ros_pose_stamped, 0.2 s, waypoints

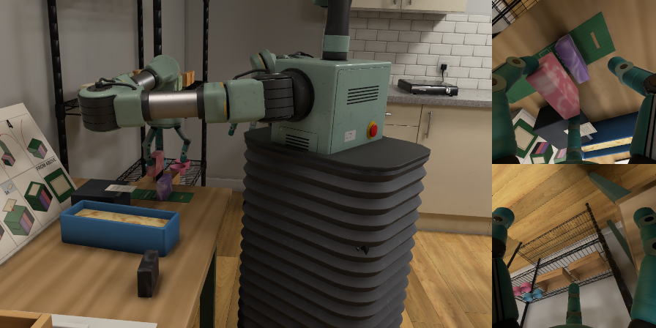R 346 -60 921, 8 6 -99, 36 93 9, 142, tips 0 -82 147, 71 41 147, -71 41 147. L 401 245 900, 0 0 -100, -78 -62 0, 91, tips 0 53 147, 47 -27 147, -46 -26 147. Base. Camera -595 983 1258, 65 -70 -29, -73 -69 4
right_pose: {position: {x: 0.3455, y: -0.0604, z: 0.9209}, orientation: {x: 0.185, y: 0.981, z: 0.038, w: 0.035}}
right_gripper: {position: 0.1421}
right_thumb: {thumb_x: 0.0000, thumb_y: -0.0819, thumb_z: 0.1466}
right_index: {index_x: 0.0708, index_y: 0.0409, index_z: 0.1467}
right_middle: {middle_x: -0.0708, middle_y: 0.0409, middle_z: 0.1467}
left_pose: {position: {x: 0.4011, y: 0.2454, z: 0.9004}, orientation: {x: 0.900, y: -0.436, z: -0.001, w: 0.001}}
left_gripper: {position: 0.0912}
left_thumb: {thumb_x: 0.0000, thumb_y: 0.0531, thumb_z: 0.1470}
left_index: {index_x: 0.0470, index_y: -0.0271, index_z: 0.1468}
left_middle: {middle_x: -0.0464, middle_y: -0.0265, middle_z: 0.1466}
base: {forward: 0.0000, left: 0.0000, turn_left: 0.000}

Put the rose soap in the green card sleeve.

right_pose: {position: {x: 0.3458, y: -0.0605, z: 0.9208}, orientation: {x: 0.185, y: 0.981, z: 0.038, w: 0.035}}
right_thumb: {thumb_x: 0.0000, thumb_y: -0.0818, thumb_z: 0.1467}
right_index: {index_x: 0.0707, index_y: 0.0408, index_z: 0.1468}
right_middle: {middle_x: -0.0707, middle_y: 0.0408, middle_z: 0.1468}
left_pose: {position: {x: 0.4018, y: 0.2459, z: 0.8982}, orientation: {x: 0.901, y: -0.434, z: -0.001, w: 0.001}}
left_gripper: {position: 0.0760}
left_thumb: {thumb_x: 0.0000, thumb_y: 0.0532, thumb_z: 0.1470}
left_index: {index_x: 0.0360, index_y: -0.0241, index_z: 0.1458}
left_middle: {middle_x: -0.0358, middle_y: -0.0247, middle_z: 0.1458}
base: {forward: 0.0001, left: 0.0002, turn_left: 0.000}
